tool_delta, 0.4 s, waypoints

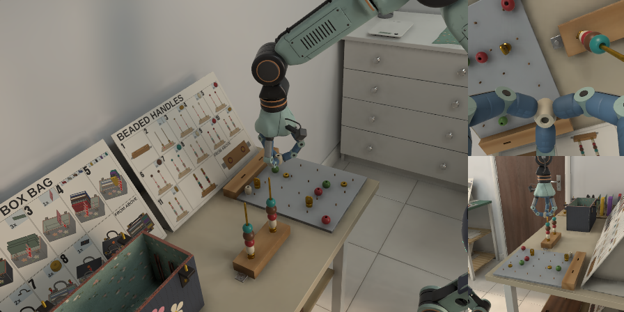R 44 622 883, 2 100 0, -100 2 -8, 16, tips 0 -17 132, 14 8 132, -13 7 132. Base. Camera 1610, -6 56 83, 99 10 0

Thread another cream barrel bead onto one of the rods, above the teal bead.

R579552464500500477486t500502499i496498498m503499498 B500500500
